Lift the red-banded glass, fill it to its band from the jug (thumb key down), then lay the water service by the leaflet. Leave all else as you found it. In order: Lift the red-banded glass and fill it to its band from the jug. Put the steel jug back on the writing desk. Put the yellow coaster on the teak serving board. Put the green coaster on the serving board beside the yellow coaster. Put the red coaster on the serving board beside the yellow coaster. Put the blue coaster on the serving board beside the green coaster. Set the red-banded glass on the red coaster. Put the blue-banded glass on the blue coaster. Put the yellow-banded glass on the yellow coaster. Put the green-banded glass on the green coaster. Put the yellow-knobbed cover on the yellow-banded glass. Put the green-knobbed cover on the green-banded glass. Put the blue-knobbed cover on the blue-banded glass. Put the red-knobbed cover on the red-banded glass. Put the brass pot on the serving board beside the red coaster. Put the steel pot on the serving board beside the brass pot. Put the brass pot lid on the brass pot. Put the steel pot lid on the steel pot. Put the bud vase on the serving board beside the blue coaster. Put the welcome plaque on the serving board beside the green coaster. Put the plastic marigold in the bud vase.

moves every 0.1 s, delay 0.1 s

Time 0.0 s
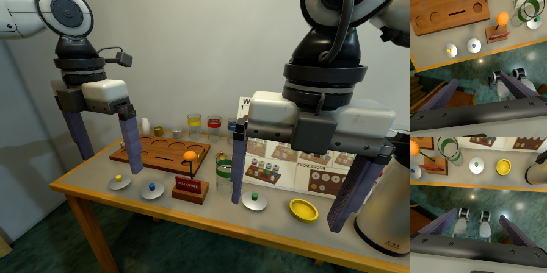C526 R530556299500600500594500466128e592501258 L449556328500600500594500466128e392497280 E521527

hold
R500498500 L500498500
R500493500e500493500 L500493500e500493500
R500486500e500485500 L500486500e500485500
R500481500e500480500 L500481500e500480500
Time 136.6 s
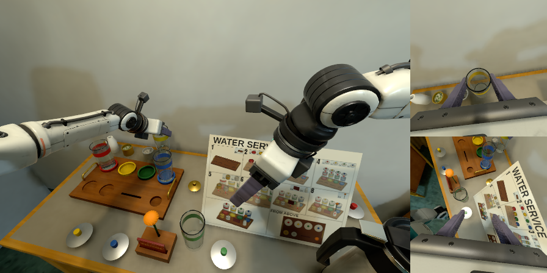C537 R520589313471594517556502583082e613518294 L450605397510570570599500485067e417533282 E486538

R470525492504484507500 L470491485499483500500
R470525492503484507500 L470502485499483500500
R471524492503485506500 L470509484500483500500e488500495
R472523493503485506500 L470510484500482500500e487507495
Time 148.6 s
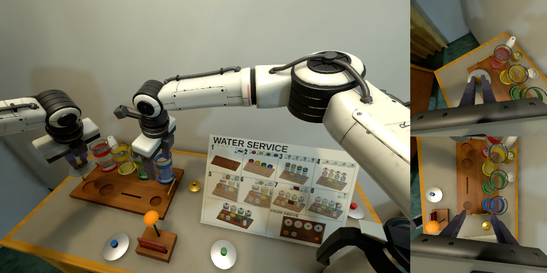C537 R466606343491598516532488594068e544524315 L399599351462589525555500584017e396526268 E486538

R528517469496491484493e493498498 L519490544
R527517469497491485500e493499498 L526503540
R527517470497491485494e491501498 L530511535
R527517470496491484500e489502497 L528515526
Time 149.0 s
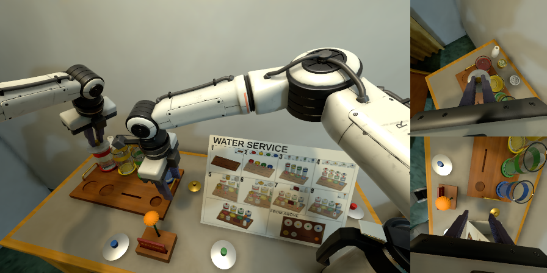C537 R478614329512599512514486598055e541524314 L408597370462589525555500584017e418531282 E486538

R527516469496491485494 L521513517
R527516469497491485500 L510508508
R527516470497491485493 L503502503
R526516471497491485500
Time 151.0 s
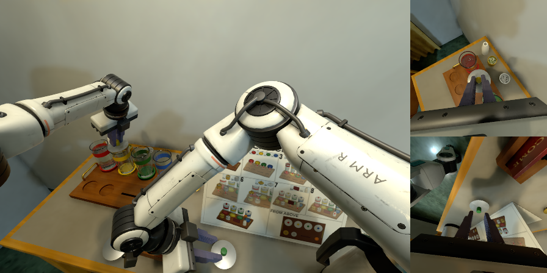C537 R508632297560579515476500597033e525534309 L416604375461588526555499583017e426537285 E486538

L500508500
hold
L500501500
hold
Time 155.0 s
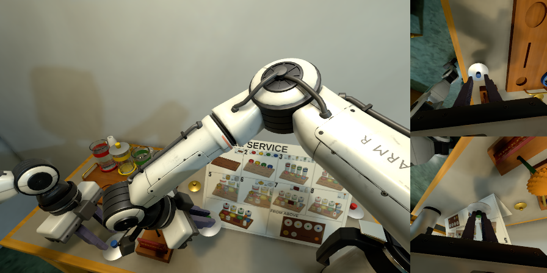C537 R501615314551578535443501582016e529524309 L432633303524597496517500599034e377546245 E486538

R475472526500482501500e499479494
R475472525501482501500
R475472525501482500500
R475474526500482500500
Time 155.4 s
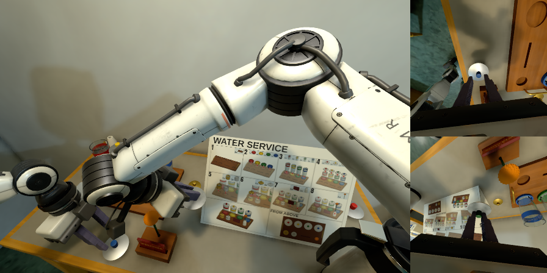C537 R488601327538579549420500560016e529515307 L432633303524597496517500598034e377546245 E486538

R475477526500482500500
R474483525500482500500
R474487525501482500500
R474492525501482501500
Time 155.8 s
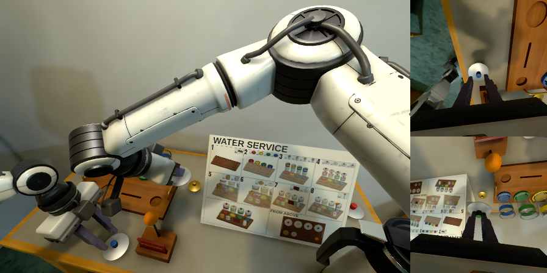C537 R477593338523578557407501536016e530512307 L432633303524597496517500598034e377546245 E486538

R474496524500482501500e504499501
R475501524500481500500e503502502
R474505524500481500500e503507504
R474508523500482501500e503510505
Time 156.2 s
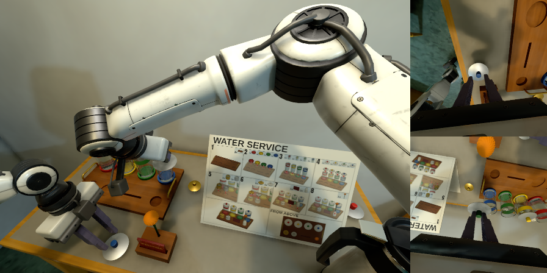C537 R466592347508579561401501512016e531514308 L433633303524597496517500598034e377546245 E486538

R474508523500482501500e502510504 L500500500
R474508523500482501500
R474508523500482501500
R474509522500482501500
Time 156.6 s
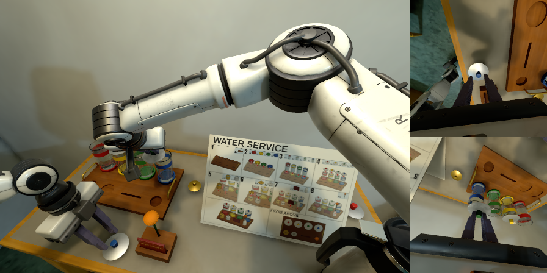C537 R453596359489579560402501482016e531519309 L433632303524597496517500598034e377546245 E486538

R474509522501482501500
R474509522501481501500
R475508521500482500500
R480507517500486500500
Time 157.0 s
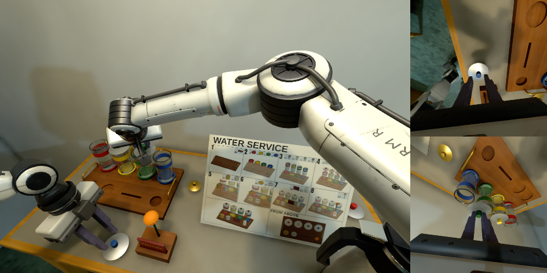C537 R443599367475579556409501458016e530528311 L432632303524597496517500598034e377546245 E486538

R485505511500490501500
R492503506500495501500
hold
hold
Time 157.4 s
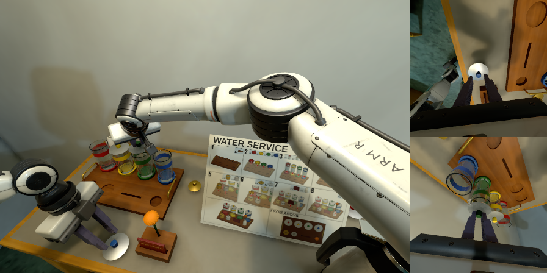C537 R438601372468579553415500447016e528532310 L432632303524597496517500598034e377546245 E486538

hold
hold
hold
L500501500
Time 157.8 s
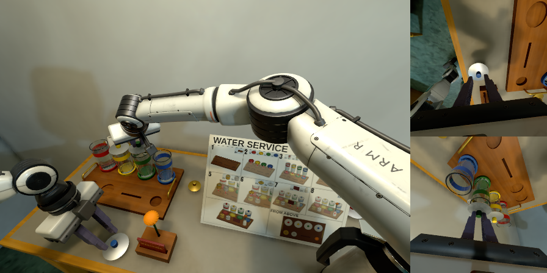C537 R438601372468579553415500447016e528532310 L432632303524597496517500598034e377546245 E486538

hold
hold
R500500500500499500500
hold
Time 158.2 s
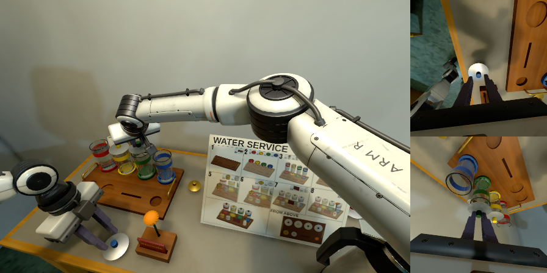C537 R438601372467579552415500447016e528532311 L432633303524597496517500598034e377546245 E486538

hold
R499503499
R498507499
R499508500
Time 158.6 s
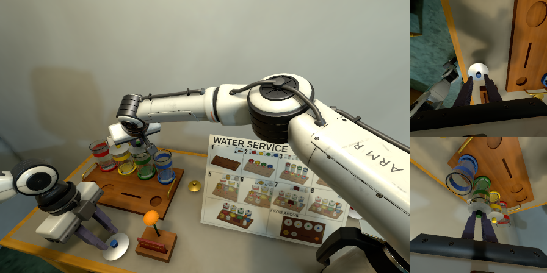C537 R437602372467579552415500447016e528533310 L432633303524597496517500598034e377546245 E486538

R500508500
R500509499e499501499
R500508499
R499504500
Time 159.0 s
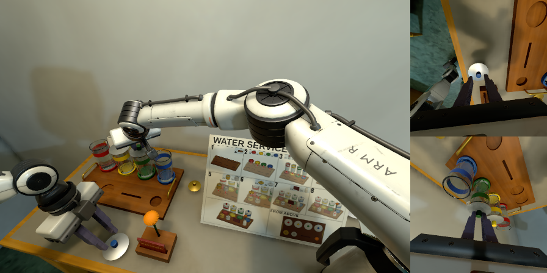C537 R437606371467579552415500447016e527534310 L432633303524597496517500598034e377546245 E486538

hold
hold
R500501500500500500517
hold
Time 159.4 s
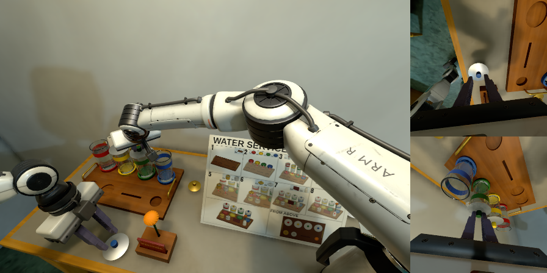C537 R437606372467578553415500447016e527534310 L432633303524597496517500598034e377546245 E486538

hold
hold
R501498499 L501501500
R505488492 L502508500
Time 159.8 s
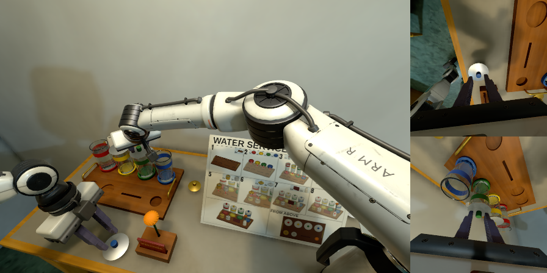C537 R437606371467579552416500447033e528534310 L433633303524597496517500598034e377546245 E486538

R511476486500501500500 L504516500e504504506
R518470483499503501500 L505519500
R526469483498506503500 L504517500
R537472488497510506500 L502510499
